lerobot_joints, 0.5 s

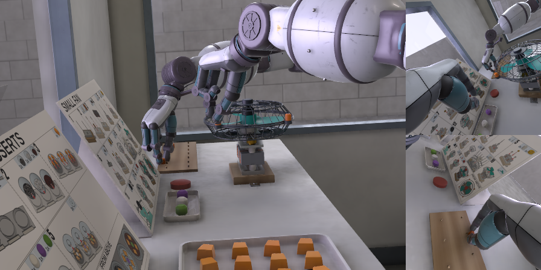R joints 121 45 -89 77 102 -53 -26, 906 -212 30, -1 0 -100, 61 80 -1, 2, tips 21 41 154, 24 72 156, 8 54 92. L joints 133 64 -90 116 89 -37 7, 743 144 206, 24 -26 -94, -62 70 -35, 0, tips 21 -44 153, 24 -72 155, 8 -54 93. Torso joints 279. Base. Camera 707 1263 386, 5 -98 -20, -100 -4 -5
{"right_j1.pos": 121.3, "right_j2.pos": 44.8, "right_j3.pos": -88.6, "right_j4.pos": 77.2, "right_j5.pos": 102.2, "right_j6.pos": -53.3, "right_j7.pos": -25.5, "right_grip.pos": 1, "right_thumb_x.pos": 21.1, "right_thumb_y.pos": 40.7, "right_thumb_z.pos": 153.7, "right_index_x.pos": 24.2, "right_index_y.pos": 71.5, "right_index_z.pos": 155.8, "right_middle_x.pos": 8.2, "right_middle_y.pos": 54.0, "right_middle_z.pos": 92.3, "left_j1.pos": 133.1, "left_j2.pos": 63.8, "left_j3.pos": -89.6, "left_j4.pos": 116.4, "left_j5.pos": 89.0, "left_j6.pos": -37.4, "left_j7.pos": 7.5, "left_grip.pos": 0, "left_thumb_x.pos": 21.3, "left_thumb_y.pos": -44.3, "left_thumb_z.pos": 153.0, "left_index_x.pos": 24.2, "left_index_y.pos": -71.5, "left_index_z.pos": 155.0, "left_middle_x.pos": 8.4, "left_middle_y.pos": -54.4, "left_middle_z.pos": 92.7, "t1.pos": 278.8, "forward.pos": 0.0, "left.pos": 0.0, "turn_left.pos": 0.0}

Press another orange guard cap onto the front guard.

{"right_j1.pos": 124.1, "right_j2.pos": 44.9, "right_j3.pos": -89.1, "right_j4.pos": 77.5, "right_j5.pos": 103.4, "right_j6.pos": -55.0, "right_j7.pos": -24.8, "right_grip.pos": 0, "right_thumb_x.pos": 22.1, "right_thumb_y.pos": 46.7, "right_thumb_z.pos": 151.7, "right_index_x.pos": 25.2, "right_index_y.pos": 65.5, "right_index_z.pos": 153.8, "right_middle_x.pos": 8.8, "right_middle_y.pos": 54.1, "right_middle_z.pos": 87.3, "left_j1.pos": 133.1, "left_j2.pos": 63.8, "left_j3.pos": -89.6, "left_j4.pos": 116.4, "left_j5.pos": 89.0, "left_j6.pos": -37.4, "left_j7.pos": 7.5, "left_grip.pos": 0, "left_thumb_x.pos": 21.3, "left_thumb_y.pos": -44.3, "left_thumb_z.pos": 153.0, "left_index_x.pos": 24.3, "left_index_y.pos": -71.6, "left_index_z.pos": 155.0, "left_middle_x.pos": 8.3, "left_middle_y.pos": -54.3, "left_middle_z.pos": 92.7, "t1.pos": 278.8, "forward.pos": 0.0, "left.pos": 0.1, "turn_left.pos": 0.0}
